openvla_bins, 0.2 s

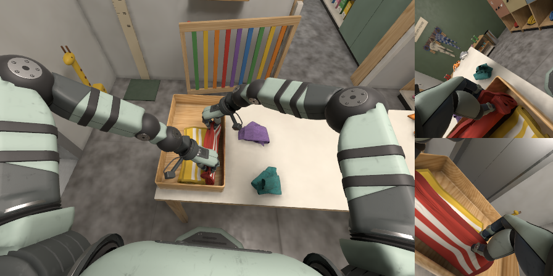R 12 -45 726, -1 52 85, -98 -17 9, 4, tips 13 24 105, 18 41 105, 5 41 106, -11 39 102. L 6 107 634, 8 52 85, -99 -1 10, 4, tips 13 -29 105, 20 -46 106, 4 -45 106, -11 -40 103. Base. Head 5 58. Camera 686, 0 -53 -85

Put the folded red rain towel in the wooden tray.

122 131 133 128 128 128 0 128 128 128 128 128 128 128 128 128 128 128 128 122 131 133 128 128 128 0 128 128 128 128 128 128 128 128 128 128 128 128 128 128 128 128 128
